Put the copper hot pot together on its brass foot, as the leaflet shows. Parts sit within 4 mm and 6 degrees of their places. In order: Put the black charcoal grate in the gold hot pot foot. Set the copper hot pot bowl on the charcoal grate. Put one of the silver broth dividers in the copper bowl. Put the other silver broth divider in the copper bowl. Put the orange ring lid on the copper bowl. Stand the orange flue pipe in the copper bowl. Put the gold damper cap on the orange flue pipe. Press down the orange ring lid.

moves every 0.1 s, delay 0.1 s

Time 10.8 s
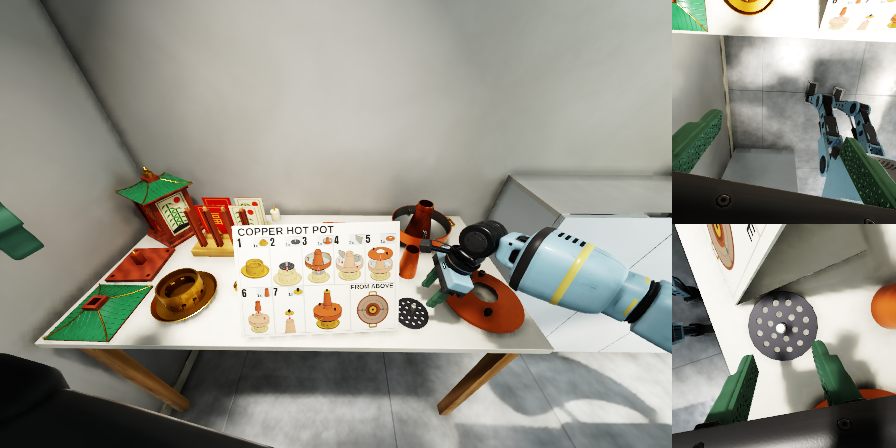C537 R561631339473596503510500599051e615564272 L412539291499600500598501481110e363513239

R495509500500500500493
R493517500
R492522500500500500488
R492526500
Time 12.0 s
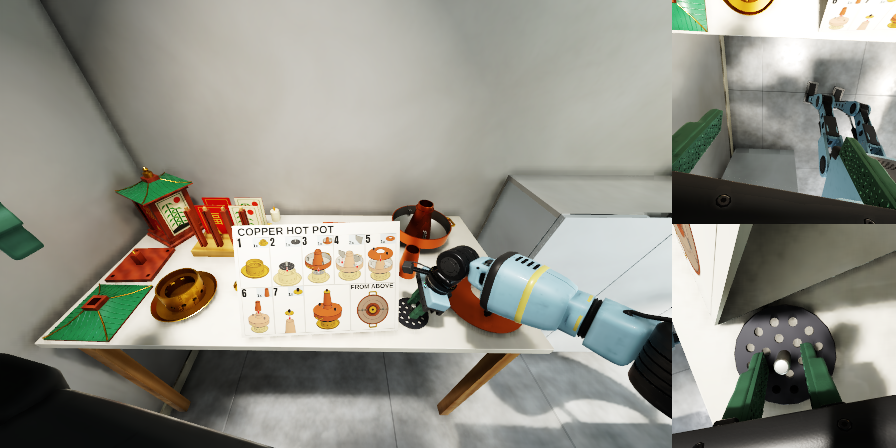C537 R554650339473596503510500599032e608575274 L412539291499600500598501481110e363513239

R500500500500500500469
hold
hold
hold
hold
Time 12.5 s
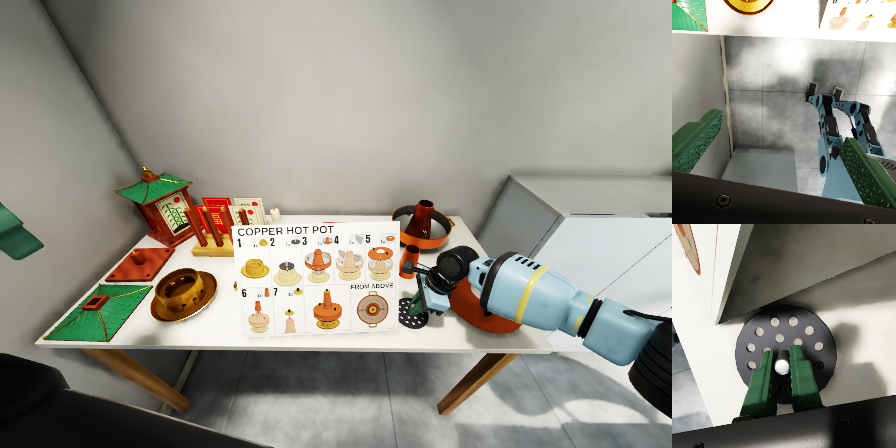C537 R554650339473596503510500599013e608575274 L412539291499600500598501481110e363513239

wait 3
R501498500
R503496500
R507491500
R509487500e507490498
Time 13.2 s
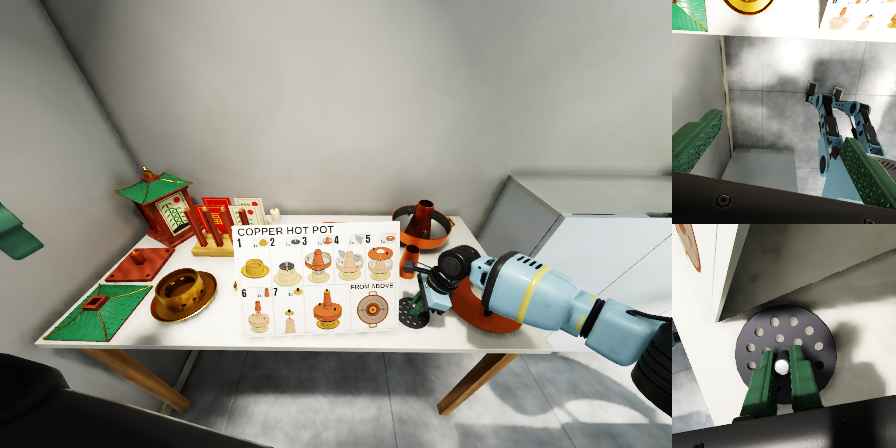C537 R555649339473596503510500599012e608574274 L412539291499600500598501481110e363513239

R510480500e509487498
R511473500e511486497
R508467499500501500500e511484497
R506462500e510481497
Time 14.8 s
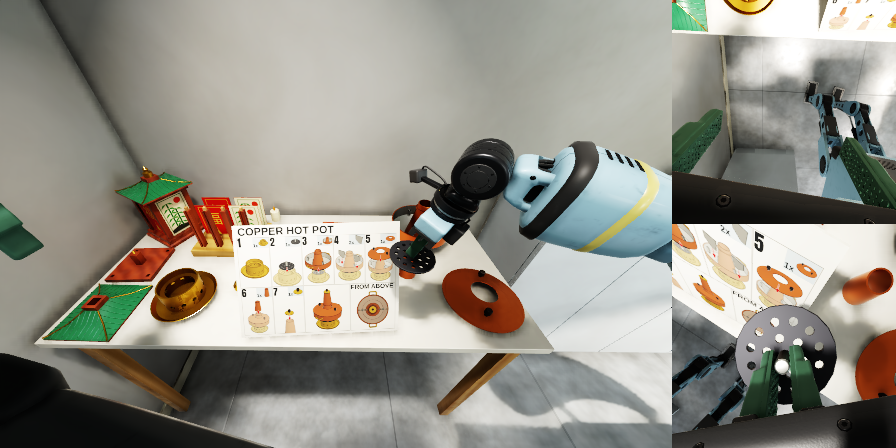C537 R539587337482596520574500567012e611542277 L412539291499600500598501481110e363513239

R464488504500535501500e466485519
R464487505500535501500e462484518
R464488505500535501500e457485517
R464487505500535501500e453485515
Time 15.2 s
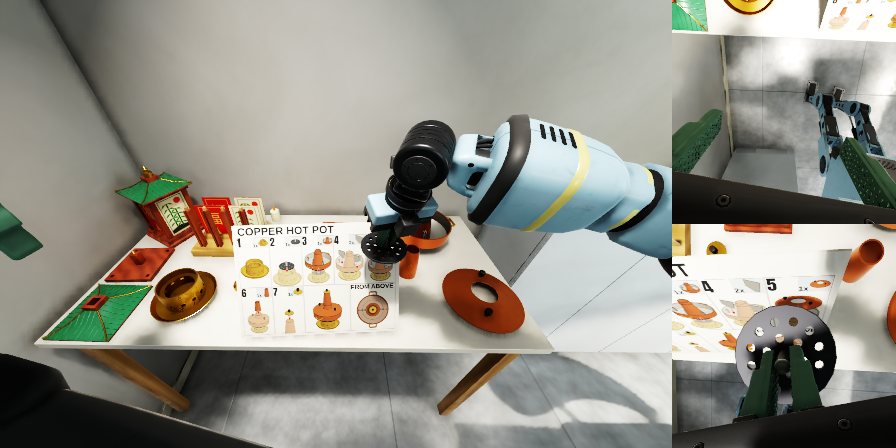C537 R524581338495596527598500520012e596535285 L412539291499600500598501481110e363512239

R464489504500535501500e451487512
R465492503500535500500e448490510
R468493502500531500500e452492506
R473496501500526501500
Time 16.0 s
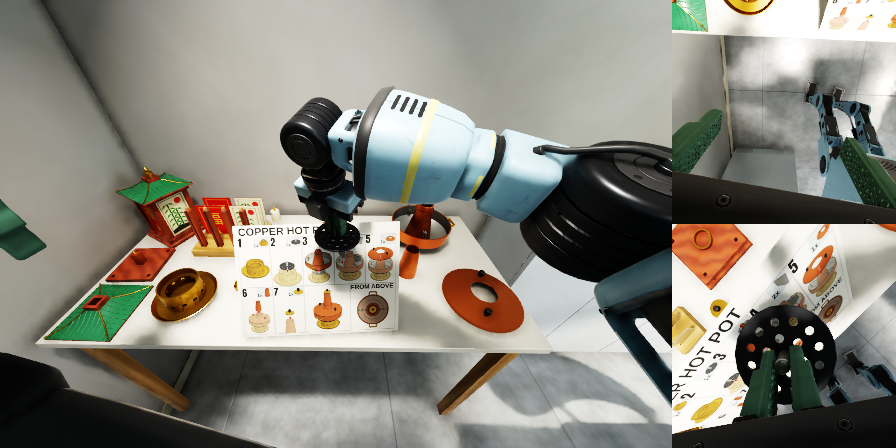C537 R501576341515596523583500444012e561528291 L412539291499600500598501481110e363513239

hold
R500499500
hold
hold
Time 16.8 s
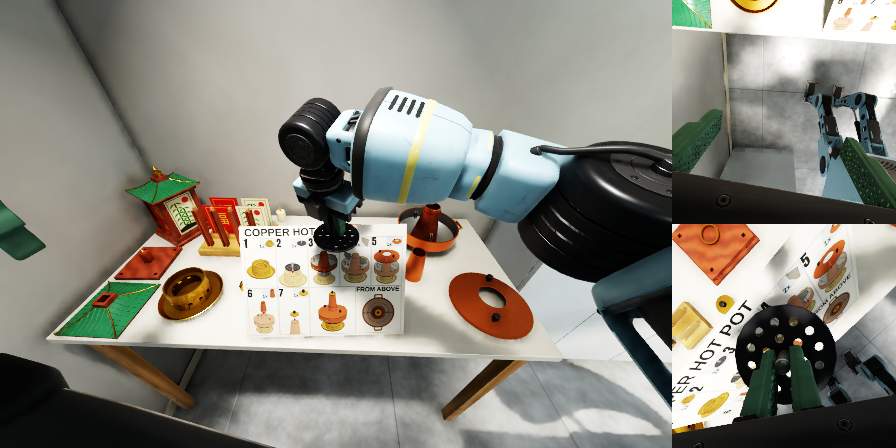C537 R500576341515596523583500444012e561529290 L412539291499600501598501481110e363513240

B524520553
B527523561
B530525568
B532527572
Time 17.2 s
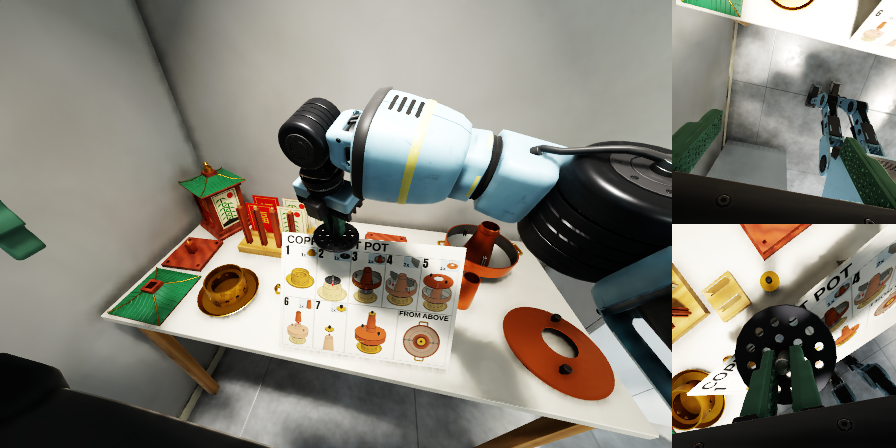C537 R500576341515596523583500444012e563528288 L412539291499600500598501481110e364513240

B533528575
B532528574
B531528572
B529526567
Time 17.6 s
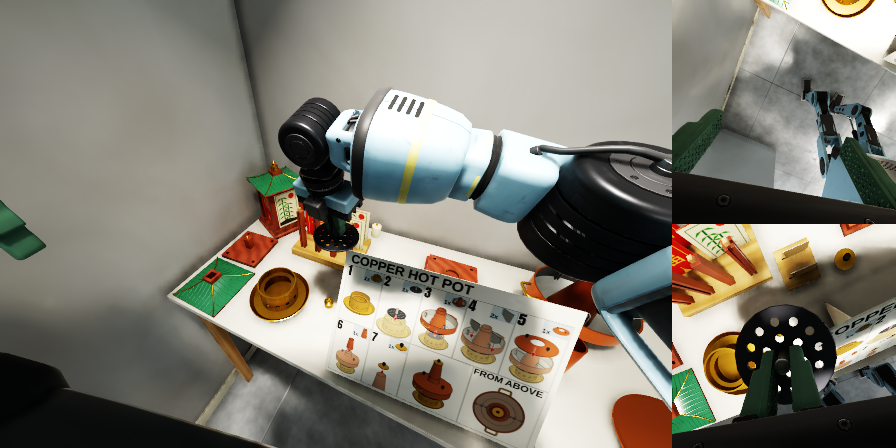C537 R500576341515596522583500444012e563528287 L412539291499600500598501481110e364513240

B526523560
B523519552
B518515542
B513510530
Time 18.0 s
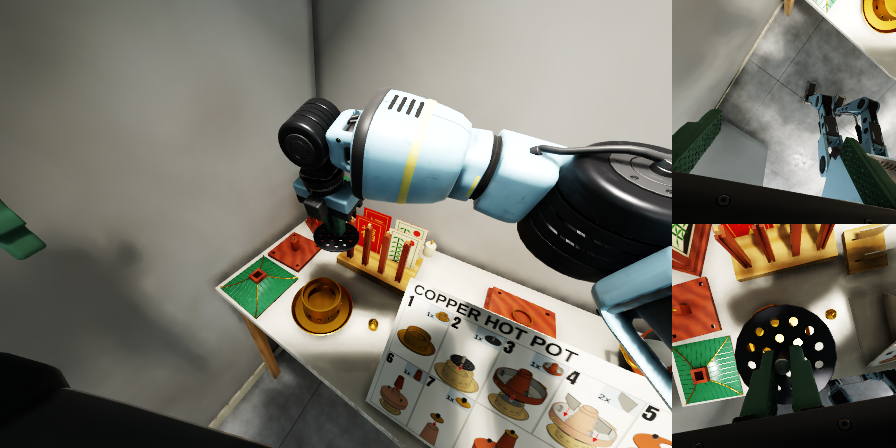C537 R501576341515596523583500444012e562528289 L412539291500600500598500481110e364513240

B508506518
hold
hold
R501504499 B500500500
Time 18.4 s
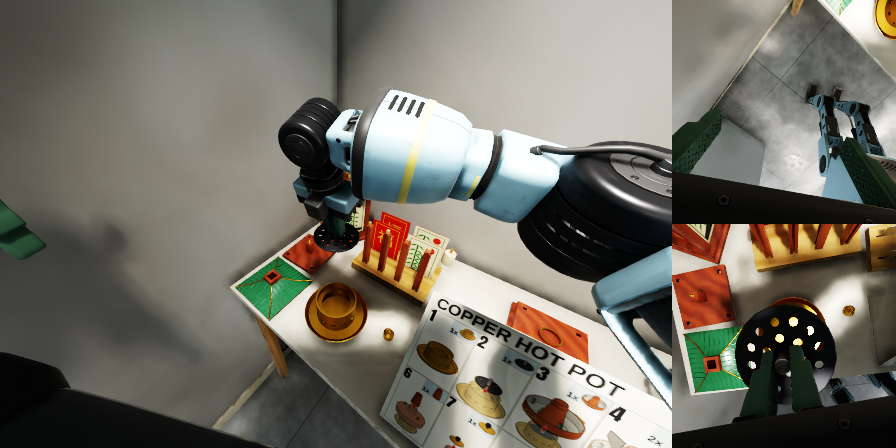C537 R501576341515596523583500444012e560528291 L412539291500600500598501481110e363513239

R500511499
R498522500
R499531500
R499539499
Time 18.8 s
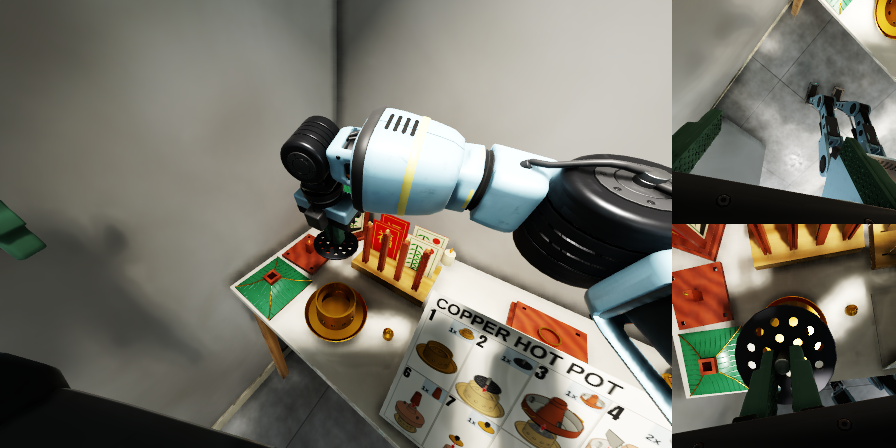C537 R500584340515596523583500444012e561531292 L412539291499600500598501481110e363513239

R499543499e500521503
R498545499e499521502
R498545499e498523502
R499546499e497525501
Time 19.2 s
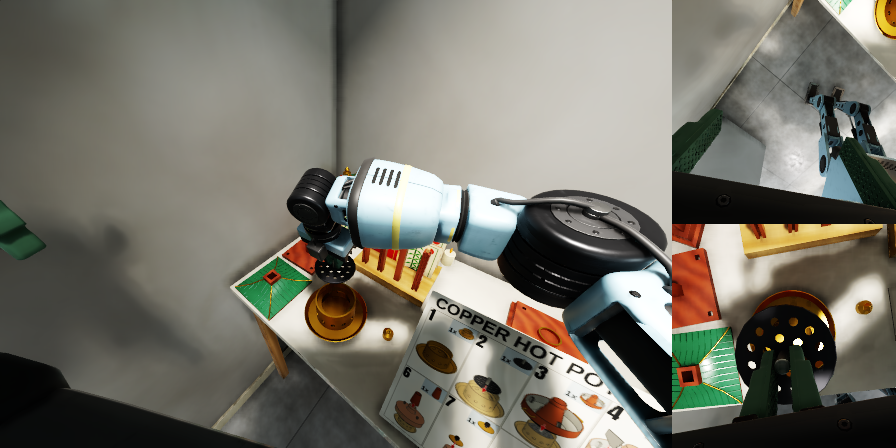C537 R500603340515596523583500444012e560541293 L412539291499600500598501481110e363513239

R499545499e496525500
R499539499e495521500
R499535499e495519500
R499523500
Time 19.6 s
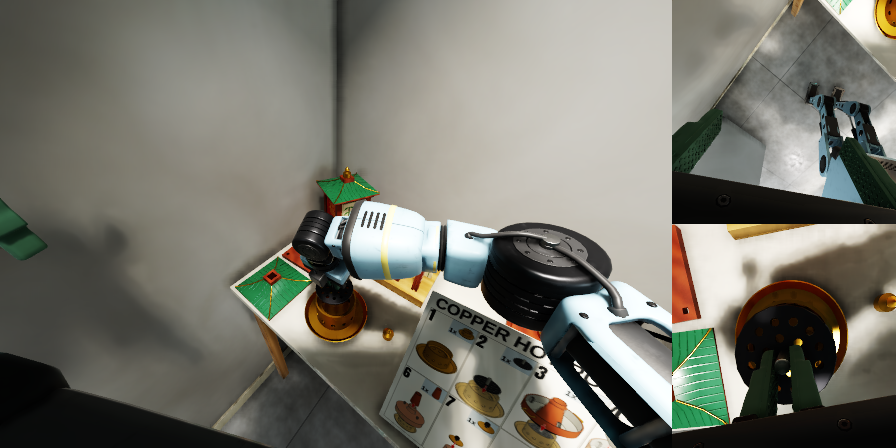C537 R499624340515596523583500445012e558554293 L412539291499600500598501481110e363513239

R500514499
R500506499
hold
hold
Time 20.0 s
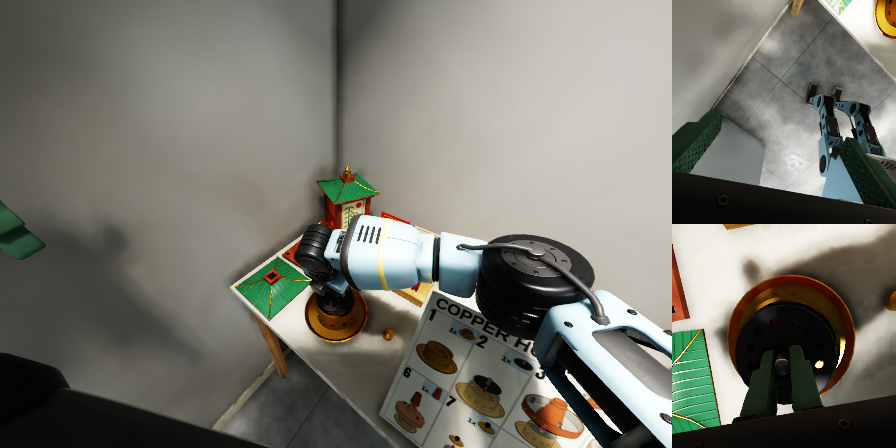C537 R499628339515596523583500444012e558556293 L412539291499600500598501481110e363513239

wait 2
R501501500
R502504501
R503509501
R502512500
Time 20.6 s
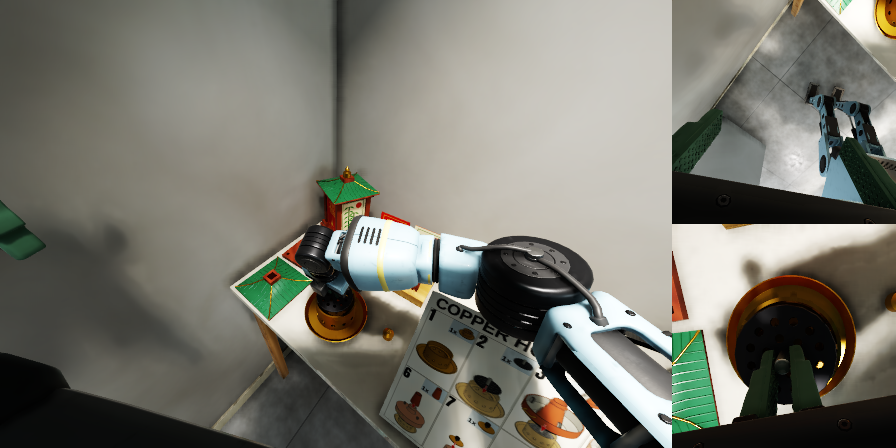C537 R499630340515596523583500445012e558557293 L412539291499600500598501481110e363513239

R501513500
R501512500
R500510500
R500508499
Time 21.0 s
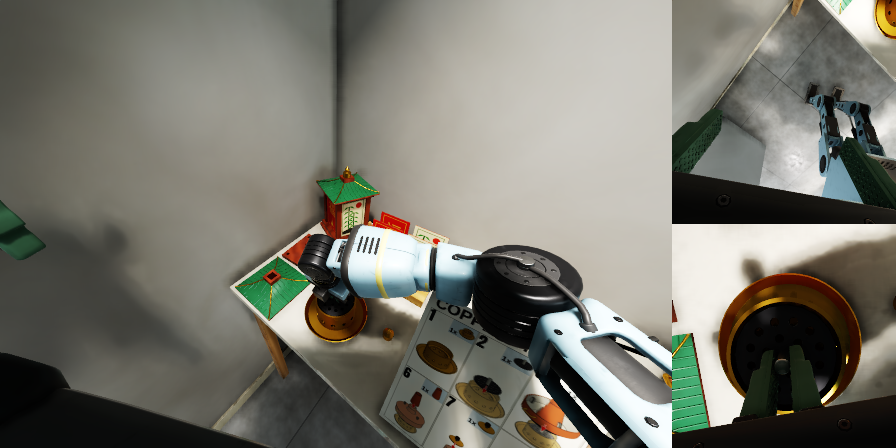C537 R500635340515596523583500444012e558560293 L412539291499600500598501481110e363513239

R500505499
R500502500
hold
hold
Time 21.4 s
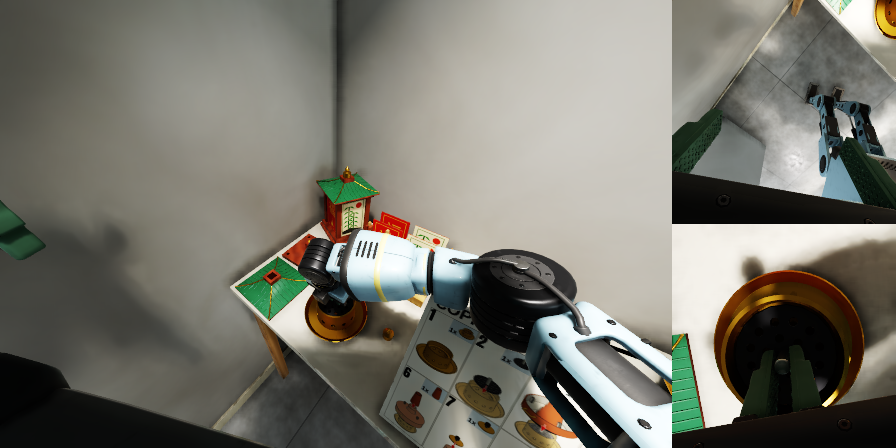C537 R500637340515596523583500444012e557562292 L412539291499600500598501481110e363513239

R500501500500500500517
hold
hold
hold
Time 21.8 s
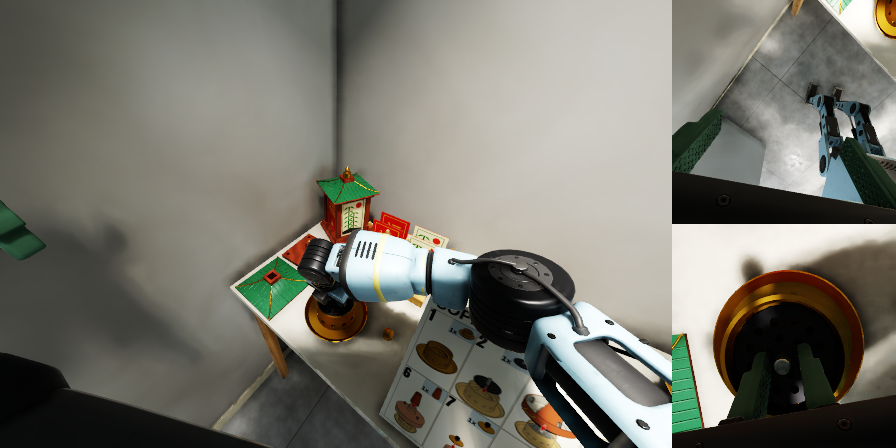C537 R500638340516596523583500444029e557562292 L412539291499600500598501481110e363513239

hold
hold
R499496500
R498492499
R498484497e502488502
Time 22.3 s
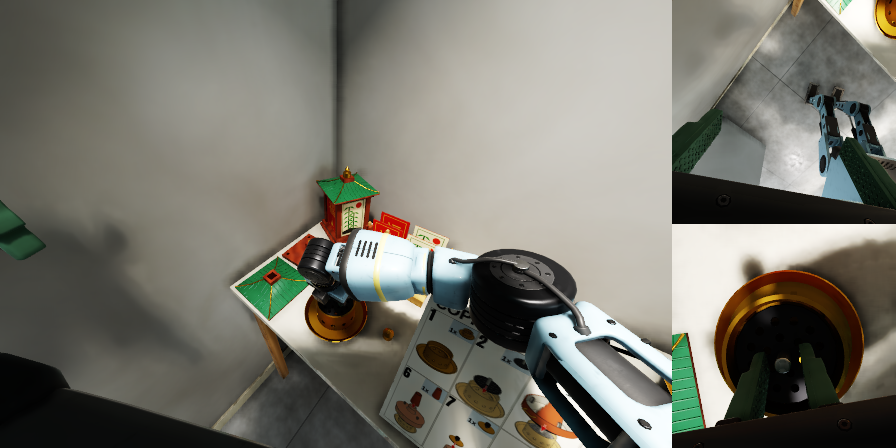C537 R500636340515596523583500444029e557562292 L412539291499600500598501481110e363513239

R498477496500499501512e505483502
R498468496498495502500
R498461498495490503535
R500455501491485504500
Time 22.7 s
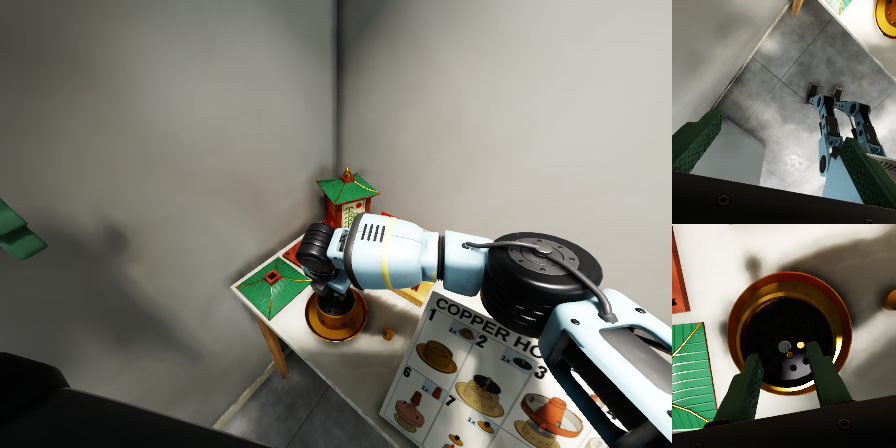C537 R499625338512597522586501449048e560556293 L412539291499600500598501481110e363513239

R502452502489480505530
R503455503488479505500
R503461503489481503513e500483500
R502472502492485502500e496486500
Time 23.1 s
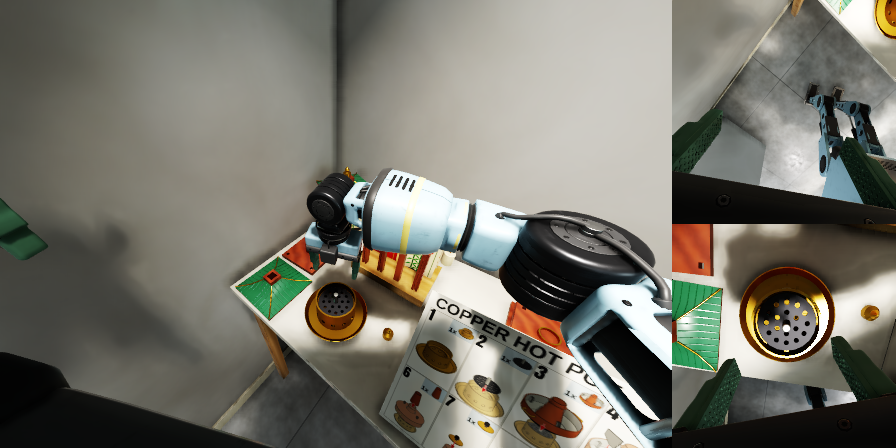C537 R500605339501600507597501476091e564548294 L412539291499600500598501481110e362513239

R501483500495491501500
R501492500497496500500
R500499500499499500500
hold
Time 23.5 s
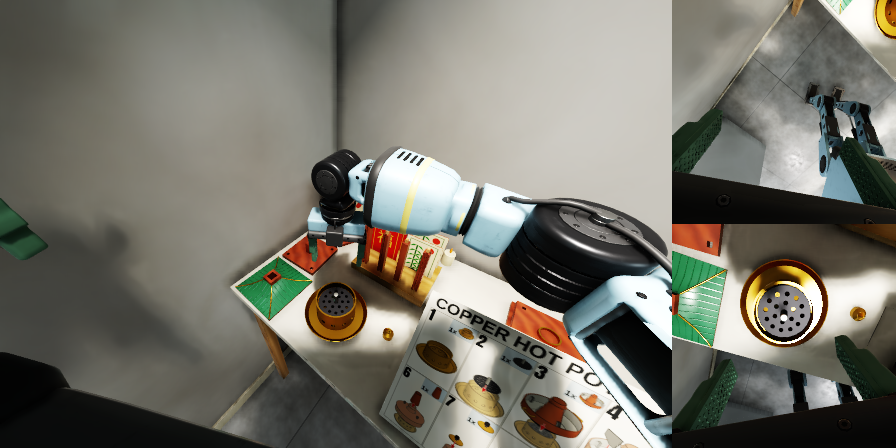C537 R500598340500600500599500488092e563544294 L412539291499600500598501481110e363513239

R500500500
R501500500
R505499499500501500500
R510498498500502500500
R517497495500503500500
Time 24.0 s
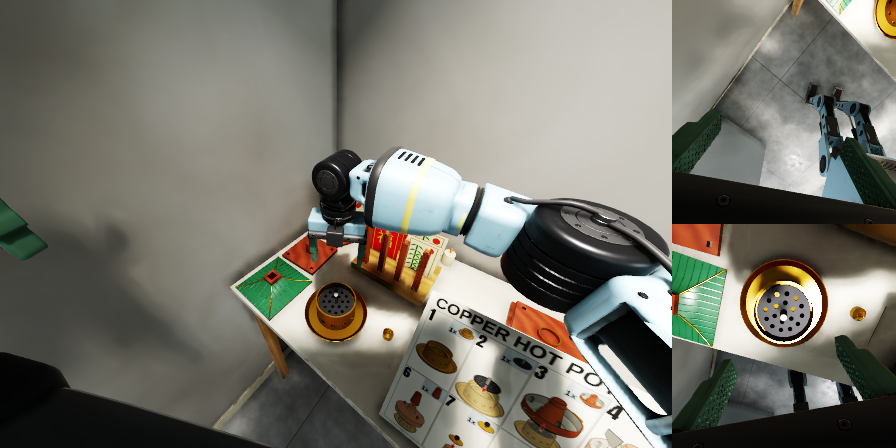C537 R501598339499600500599501487092e564544294 L412539291499600500598501481110e363513239

R525495492500505500500
R535493490500507500500
R542492489500508500500e543493492
R546492488500509500500e545493488
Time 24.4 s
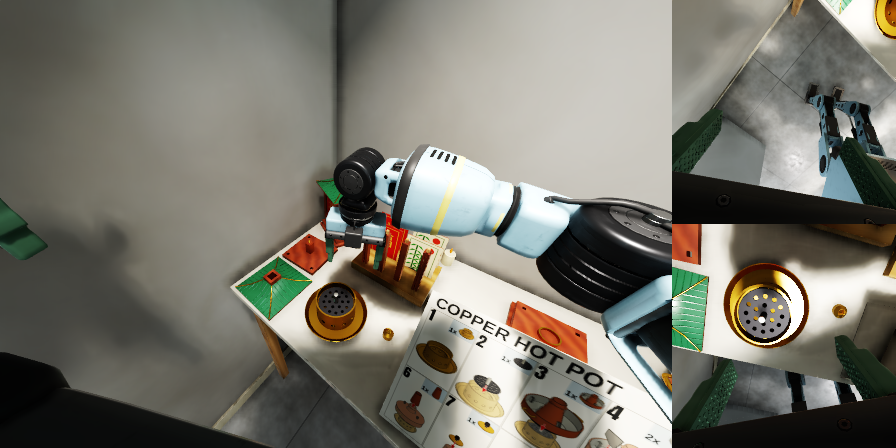C537 R512596336499600501598501479092e576543292 L412539291499600500598501481110e363513239

R549493487499510500500e546495485
R550494487499510500500
R551499487499510499500
R551498489500509499500
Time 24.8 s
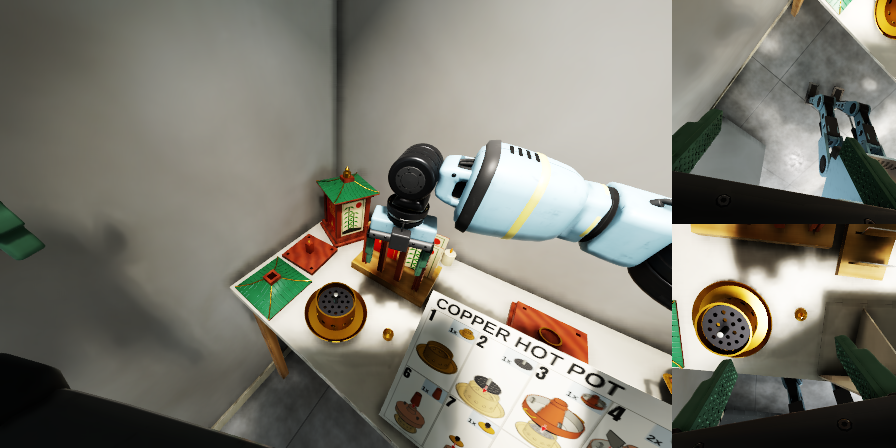C537 R533593331499600500594501465092e597540285 L412539291499600500598501481110e363513239

R551501489500509500500
R551503489500510500500e537501472
R551504490500510500500e534500471
R551504490500510500500e531501470
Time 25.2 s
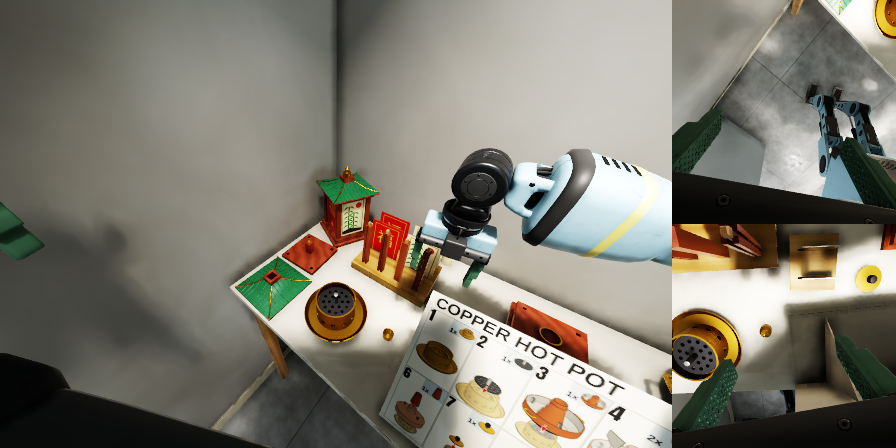C537 R556593326500600501588501452092e614541274 L412539291499600500598501481110e363513239

R552505489499510500500
R552503490499510500500
R551505489499510499500
R551503489500510499500
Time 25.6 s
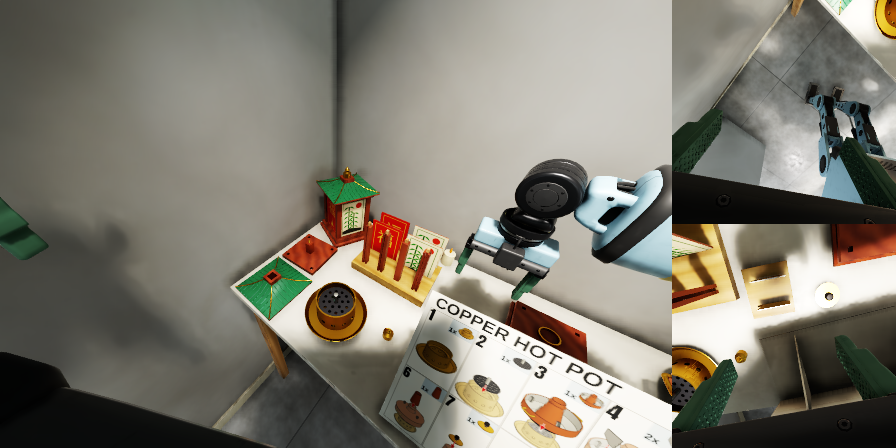C537 R579595322499600500579501439092e628543261 L412539291499600500598501481110e363513239

R551503489500509500500
R551504489500510500500e517500469
R551504489500510500500
R551503488500510499500
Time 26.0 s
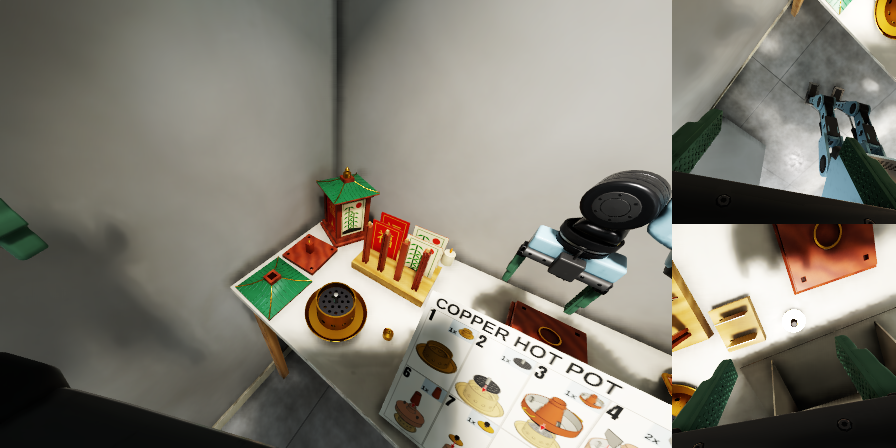C537 R602597317500600500569500428092e636544248 L412539291499600500598501481110e363513239

R551504486500510499500
R551504486500510500500
R550504485500510500500
R550504484500510500500
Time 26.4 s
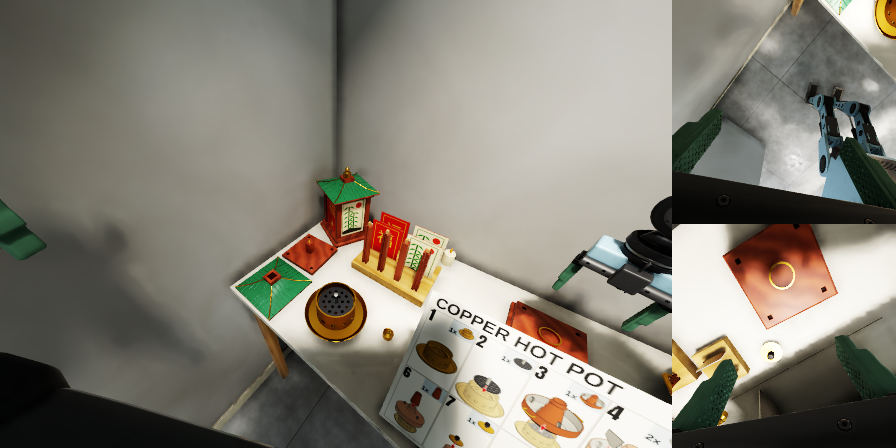C537 R625598312500600500557500418092e641546236 L412539291499600500598501481110e363513239

R550504483500510500500e505499480
R549504482500509499500
R548503481500509499500
R548503480500510500500
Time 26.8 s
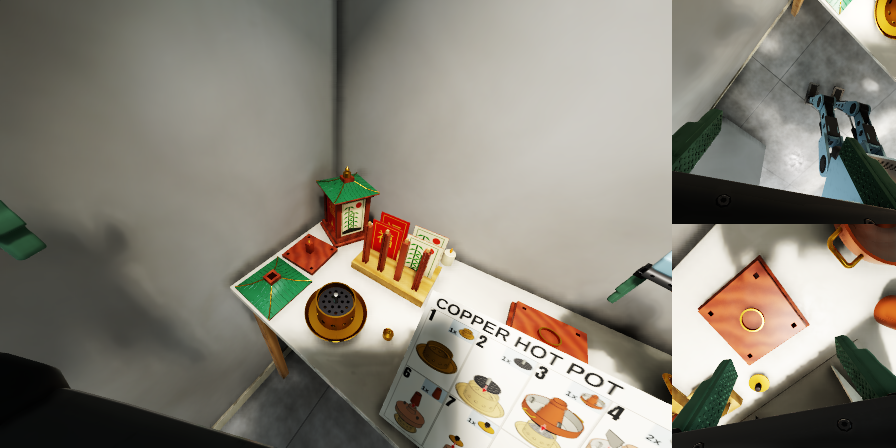C537 R647600304500600500544500410092e644546226 L412539291499600500598501481110e363513239

R548504478500510500500
R547505477500510499500
R546504476500510499500
R545504474500510500500
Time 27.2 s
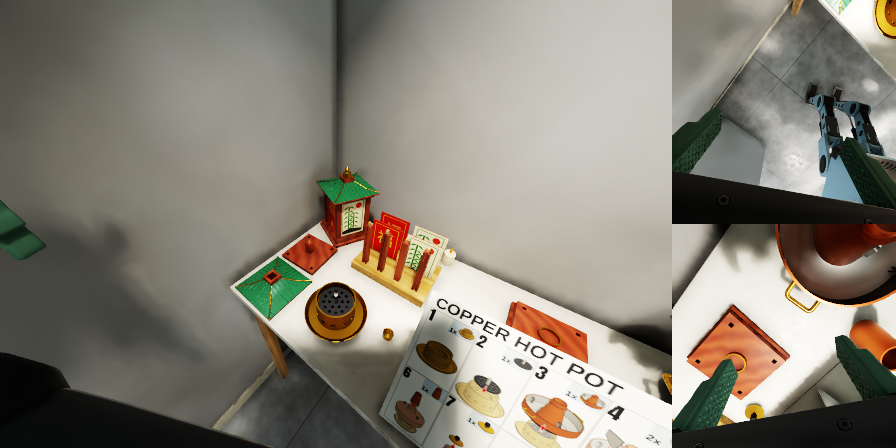C537 R668602295500600500530500405092e645547221 L412539291499600500598501481110e363513239

R544504473500510500500
R541503473500509500500
R537503474500509500500
R531503477500508499500
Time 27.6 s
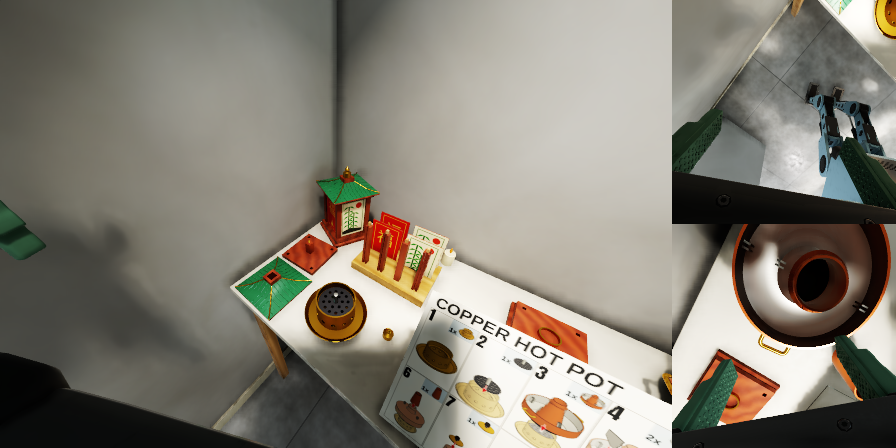C537 R688603283500600500515500401092e645548219 L412539291499600500598501481110e363513239

R524503482500506499500e500497502
R516502487
R510500493500502499500
R505501497
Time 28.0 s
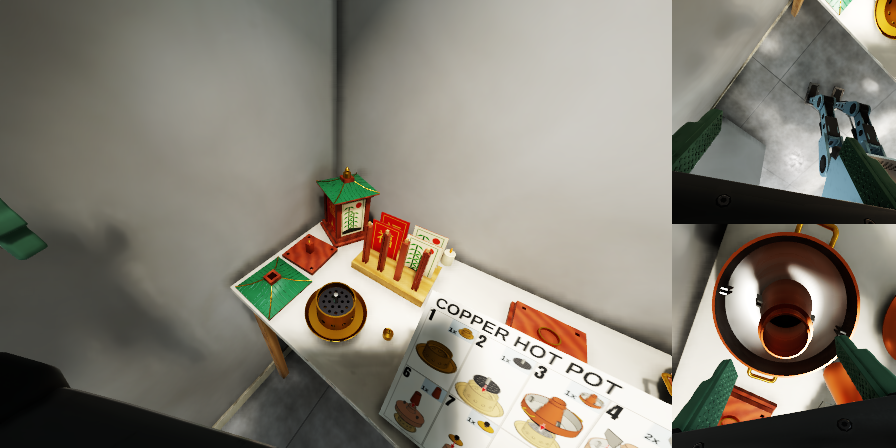C537 R699605275500600501507501400092e645548219 L412539291499600501598501481110e363513239

hold
R500500500
hold
hold
R500504501499502501500
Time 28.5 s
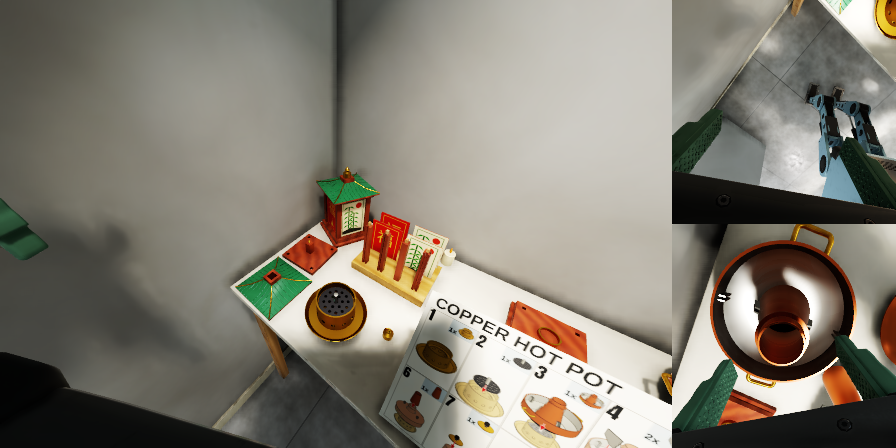C537 R700605274501600500505500400092e645548220 L412539291499600500598501481110e363513239

R500509501499503501495
R499516502500503500500
R499521501500503500493
R500524500
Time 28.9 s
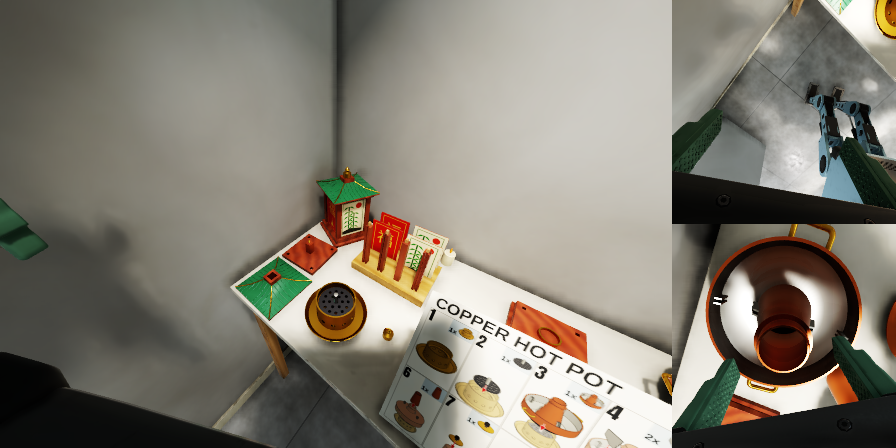C537 R700610275500600500501500400081e645549221 L412539291499600500598501481110e363513239

R500524500500500500497
R500521500500500500500
R500516501
R500511501
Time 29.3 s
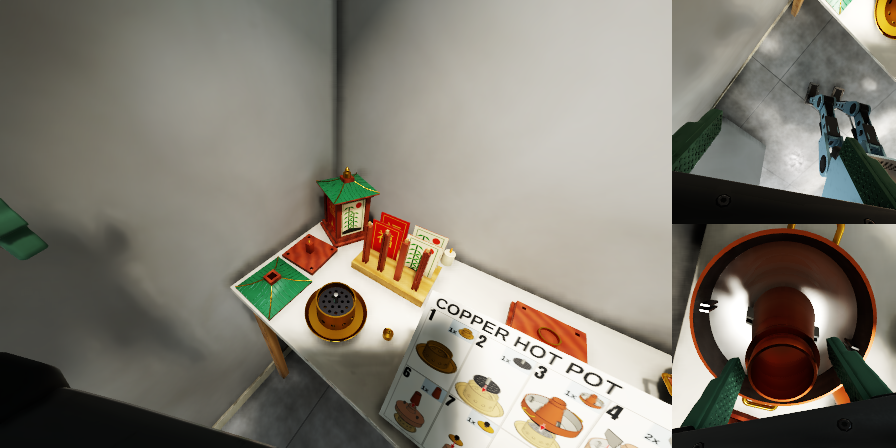C537 R700621275500600500500500400078e644553223 L412539291499600500598501481110e363513239

R500506500
hold
hold
R500500500500500500460
R500500500500500500460
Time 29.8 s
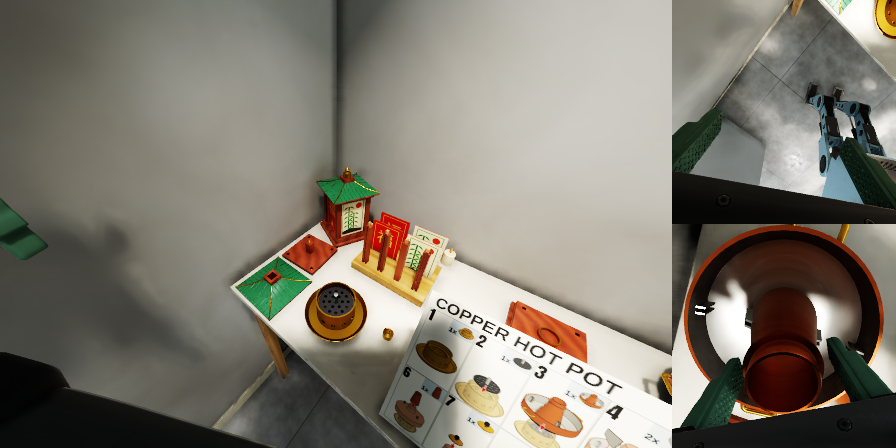C537 R700622275500600500500500400078e644554223 L412539291499600500598501481110e363513239

R500500500500500500460
R500500500500500500460
R500500499500500500490
R500500499500500500490
R500500499500500500490
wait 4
R499497500
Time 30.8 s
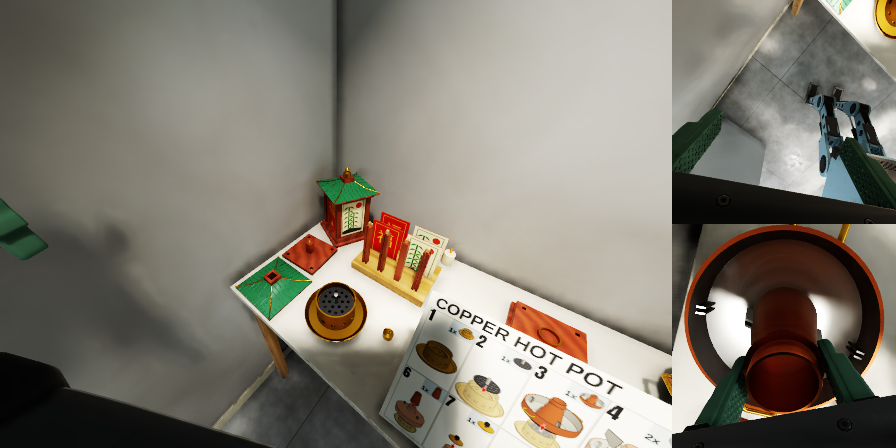C537 R700622275500600500500500400062e644554223 L412539291499600500598501481110e363513239

R497492502
R491485507500498500500
R483476513501495500500
R474470519501493500500
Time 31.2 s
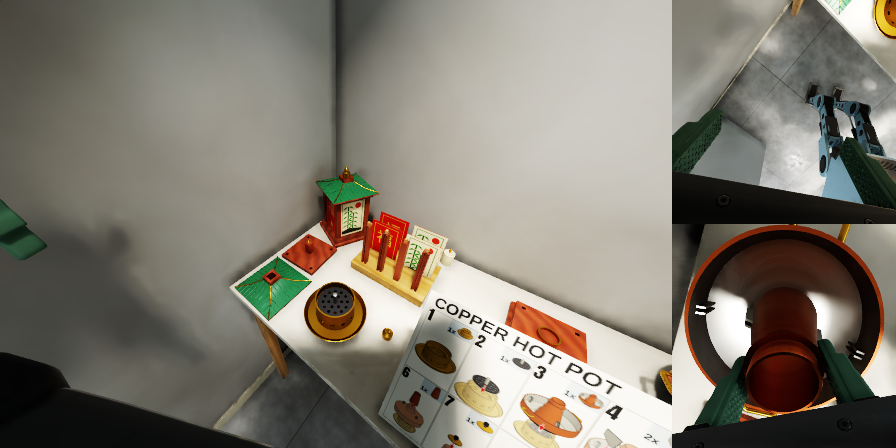C537 R697619277500600499503499400062e644553222 L412539291499600500598501481110e362513239

R468463523501492500500
R462463526501491500500
R459467527501491500500
R458470526501490500500e500491504
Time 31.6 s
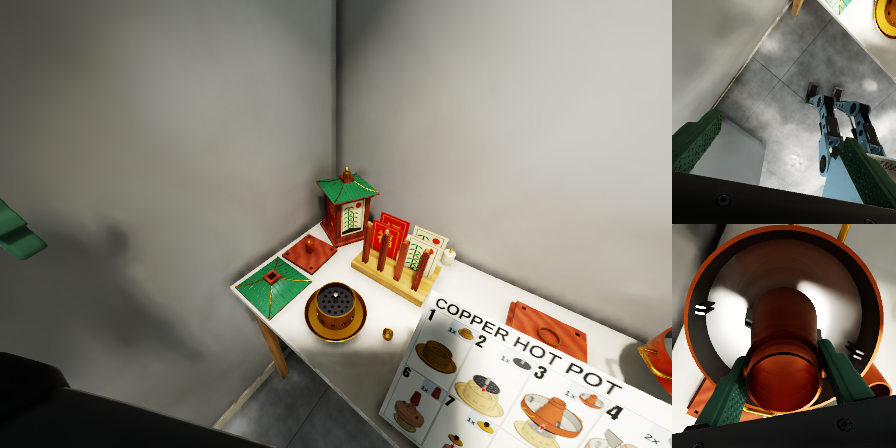C537 R682606287500600499515499401062e644549219 L412539291499600500598501481110e362513239

R457470525501490500500e499491505
R455470523501490500500e499493507
R453470521500490501500e498493509
R453471520500490501500e498493513
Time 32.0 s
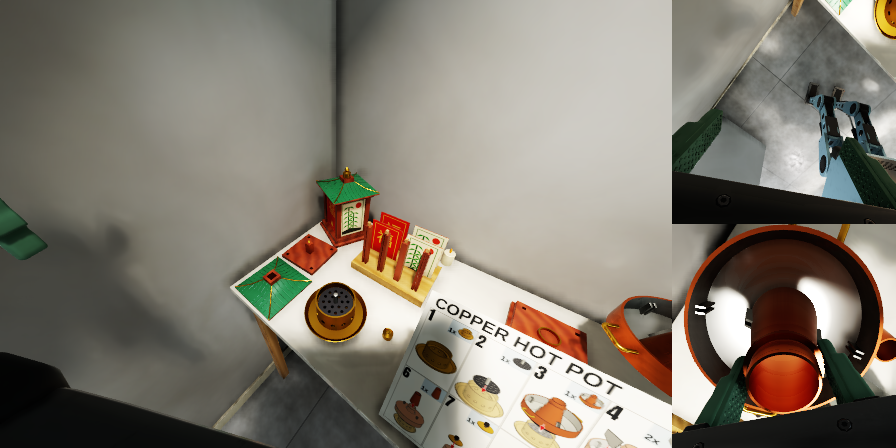C537 R663595297500600500530500405062e644546221 L412539291499600500598501481110e362513239

R453470521501491500500e497492516
R454471521501491500500e496491519
R454470521501490500500e494488523
R453473520500490500500e493490525
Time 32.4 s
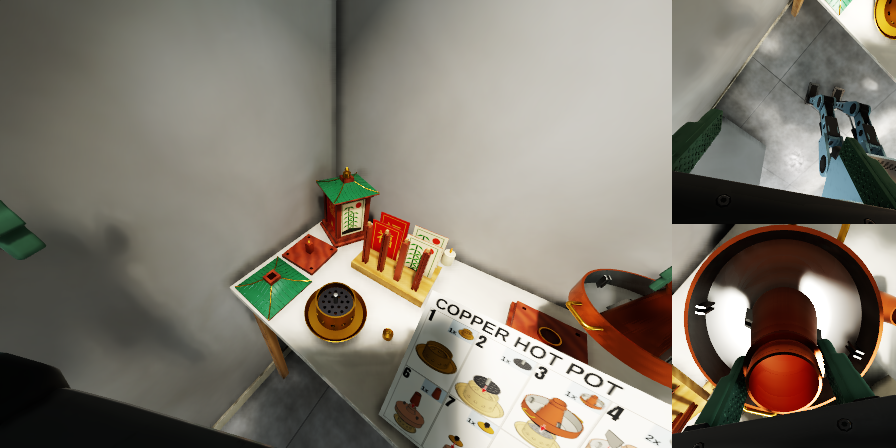C537 R643584306500600500543500410062e643542228 L412539291499600500598501481110e362513239

R453471521500490500500e491488526
R454473520500490500500e489489529
R454470520501489500500e487486529
R452473519501489500500e485486530
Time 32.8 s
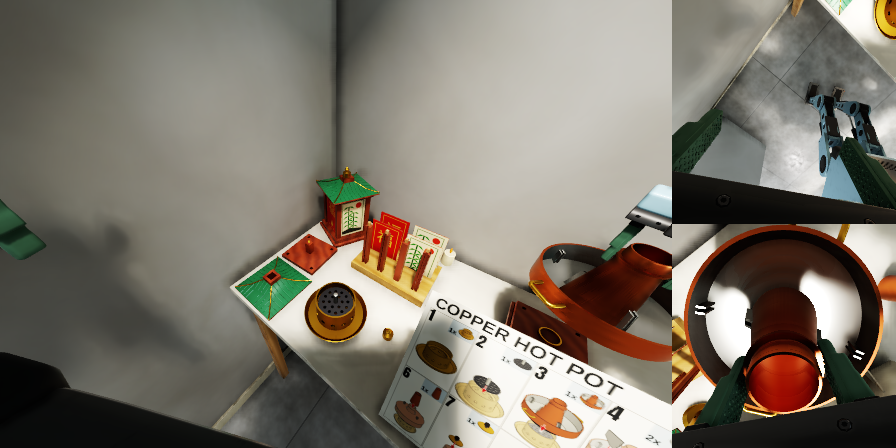C537 R623573315500600500557500418062e639538240 L412539291499600501598501481110e362513239

R452474520500490500500e483487529
R453472520500490500500e479484532
R453473519501489500500e477479529
R452474519501489500500e474475527
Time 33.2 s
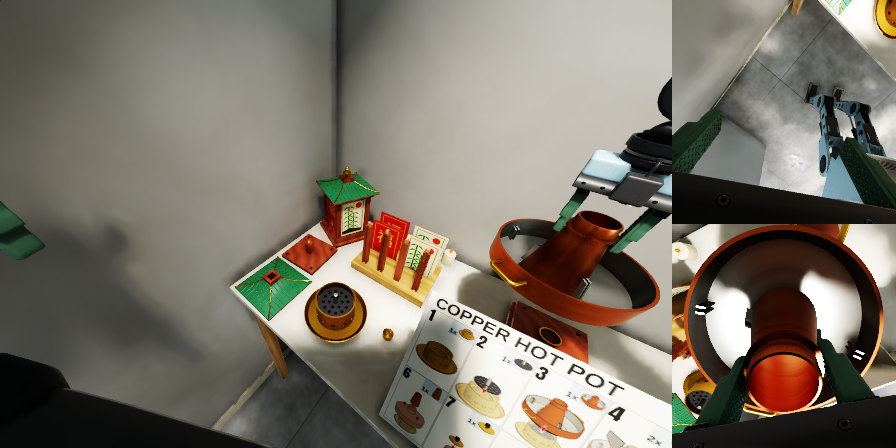C537 R599561324500600500571500429062e628530256 L412539291499600500598501481110e362513239

R452475518501490500500e472478527
R450479517500490500500e469479526
R449480517500490500500e466478524
R449480516501490500500e464479523
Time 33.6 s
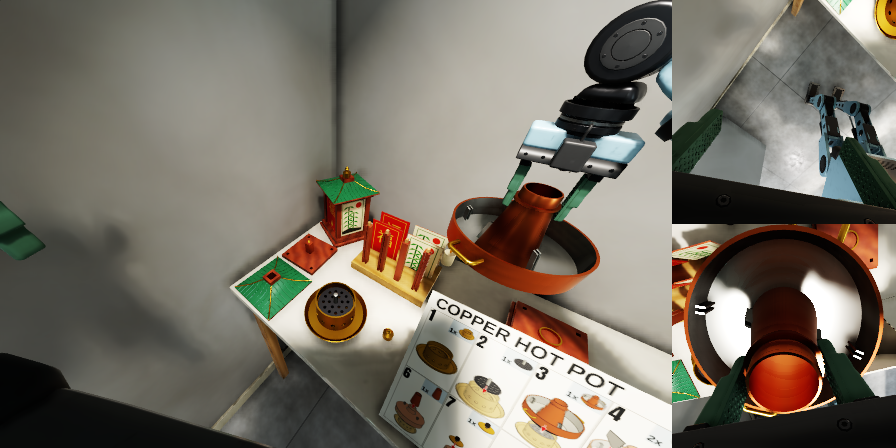C537 R580554331500600499580500440062e619523265 L412539291499600500598501481110e362513239

R449484515501490500500e462485524
R448488514500490499500e460490523
R447489512500490500500e459491521
R447495510500489500500e459496520
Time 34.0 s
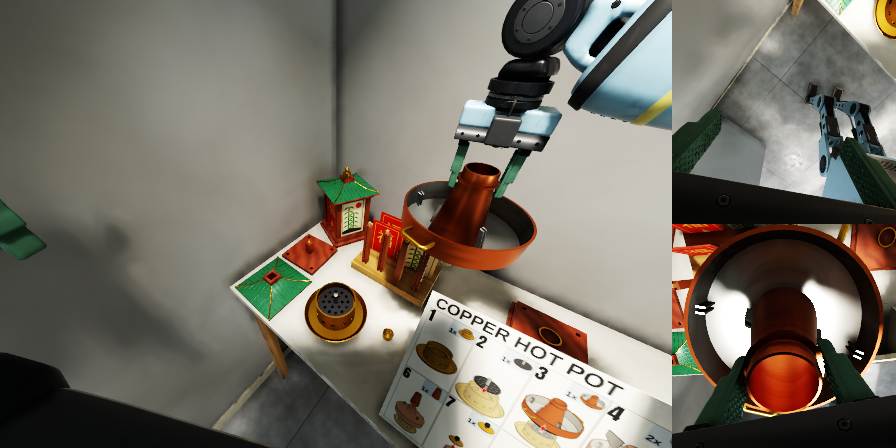C537 R557549338500600499588500453062e602516276 L412539291499600500598501481110e362512239

R446497509501489500500e458496517
R447504506501490500500e461499514
R449511503500491500500e464503512
R453517500500491500500
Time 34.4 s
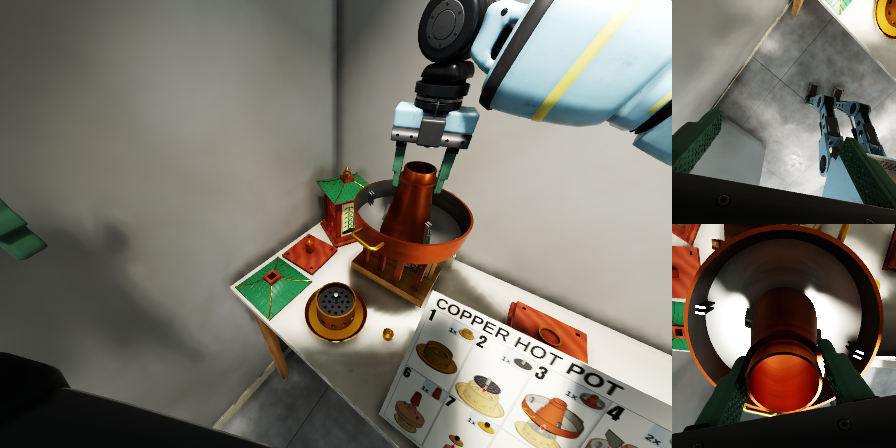C537 R531553341500600500595500470062e580516285 L412539291499600500598501481110e363513239

R455522497500492500500
R459528495500493500500
R462532495500494500500
R468536496500495500500
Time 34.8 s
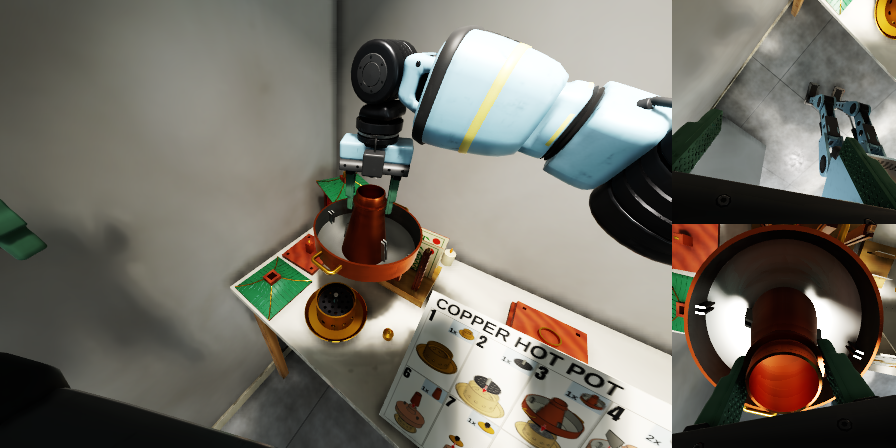C537 R514564340500600500598500479062e572521288 L412539291499600500598501481110e363513239

R474538497500495500500e484519507
R482541499499496500500e488522506
R487542500
R491538501499499500500
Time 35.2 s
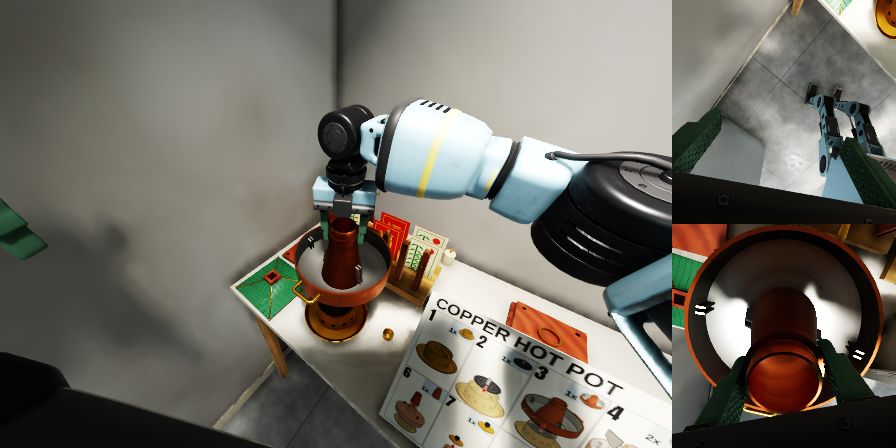C537 R503584339499600499599500486062e565531292 L412539291499600500598501481110e363513239

R493530501500498500500
R496519500
R498510499
R499501500
